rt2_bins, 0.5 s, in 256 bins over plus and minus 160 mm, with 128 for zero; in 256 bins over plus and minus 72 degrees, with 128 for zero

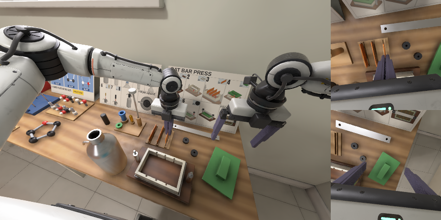R 421 -180 146, 0 0 -100, 0 -100 0, 128. L 453 67 79, 0 0 -100, -10 -100 0, 2. Base. Head 12 43. Camera 151 17 501, 72 15 -68, 21 -98 0

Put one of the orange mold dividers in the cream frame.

0 128 128 128 128 128 128 0 72 115 178 128 128 125 255 128 128 128 128 128
